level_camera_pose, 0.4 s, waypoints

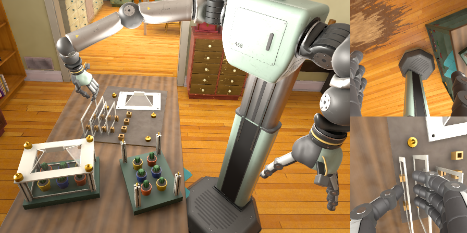R -373 700 1034, 20 97 16, 98 -19 -8, 13, tips 0 -17 145, 23 14 146, 0 15 146, -23 14 147. L 320 469 365, 1 100 0, -91 0 41, 126, tips 0 76 145, 23 -74 147, 0 -74 147, -23 -74 147. Base. Camera 847, 4 61 79, 100 -6 0
R407675508520597516598481492013t500500500i500500500m500500500r500500500 L580617341501600500409500541126t500500500i500500500m500500500r500500500 B500500500

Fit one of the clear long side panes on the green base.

R407683508520597516598481492014t500499500
